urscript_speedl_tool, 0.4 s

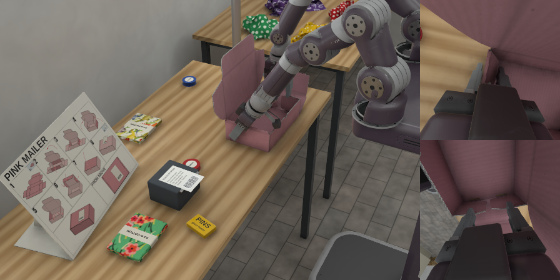R 200 991 1610, -1 100 0, -86 -1 51, 72. L 40 1043 1430, -45 86 23, 51 3 86, 34. Base. Camera 1076, -3 60 80, 100 5 0

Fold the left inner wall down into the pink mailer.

speedl(in_tool([0.000, 0.000, 0.000, 0.00, 0.00, 0.00]), a=5) # right
rq_move(55) # right
speedl(in_tool([-0.004, -0.010, 0.005, 0.00, 0.01, 0.00]), a=5) # left
rq_move(222) # left
set_base([0.000, 0.000, 0.000])
